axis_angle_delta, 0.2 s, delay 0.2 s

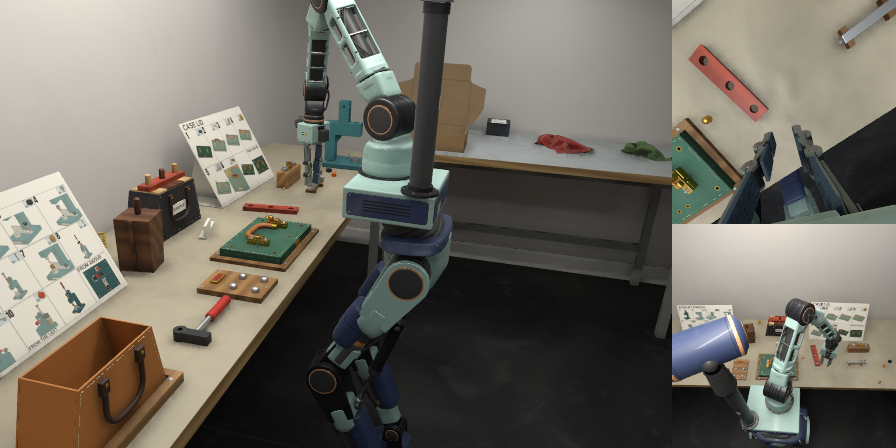R 332 -272 114, 0 1 -100, -32 -95 -1, 29. Base. Camera -275 1439 638, 27 -90 -35, -95 -30 4

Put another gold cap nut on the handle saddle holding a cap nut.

position: -1.8 -11.0 0.0; rotation: -0.04 0.08 1.00 0.7; gripper: 2.9
base: 0.0 0.0 0.0
